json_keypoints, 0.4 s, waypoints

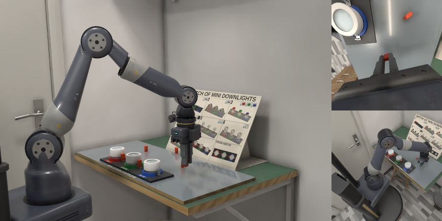R 405 -308 71, 0 0 -100, 100 -4 0, 14. Base. Camera -649 -1051 453, 78 61 -16, 61 -79 -3
{"arm": {"points": [405.2, -307.9, 191.3, 387.8, -307.1, 71.3, 422.1, -308.5, 71.2]}, "base": [0.0, 0.0, 0.000]}

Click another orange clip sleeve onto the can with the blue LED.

{"arm": {"points": [346.5, -244.8, 214.2, 336.0, -242.5, 94.2, 355.7, -247.4, 94.1]}, "base": [-0.1, -0.2, 0.000]}
